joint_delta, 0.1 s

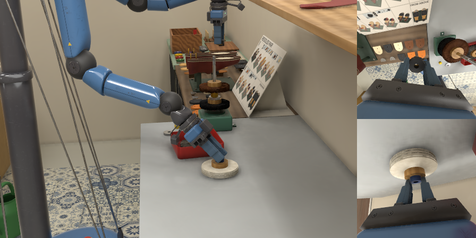R joints 35 -3 79 0 -31 0, 470 -488 56, 58 -40 -71, 57 82 0, 25. L joints -13 49 56 0 -106 160, 679 77 308, 0 0 -100, -54 -84 0, 38. Torso joints 826. Base. Camera -56 -1913 682, 25 91 -32, 96 -28 -4

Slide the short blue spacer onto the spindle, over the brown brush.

R500496519500486500475 L500500500500500500491 B500500500
